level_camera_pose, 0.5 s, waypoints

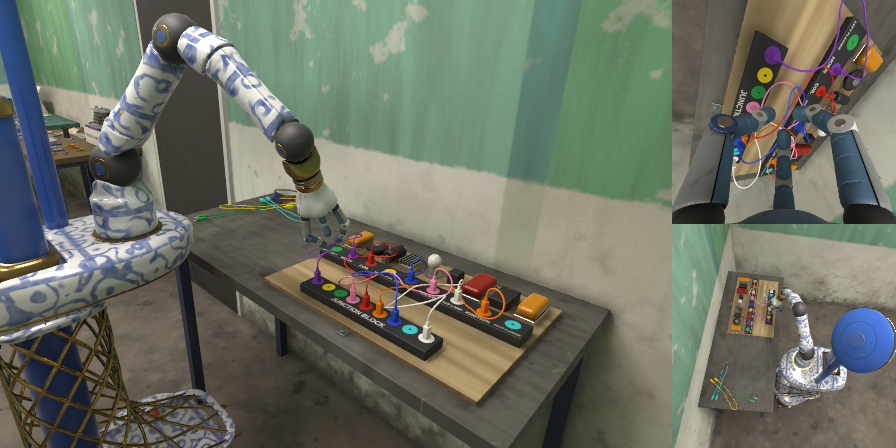R -13 384 891, 26 92 31, 70 -40 59, 24, tips 0 -20 147, 18 10 147, -17 10 146. Base. Camera 558, 0 37 93, 100 -1 0
R497596473526592531570460559024t500500500i500500500m500500500 B500500500

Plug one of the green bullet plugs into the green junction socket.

R475597506507598519578483560024i499500500
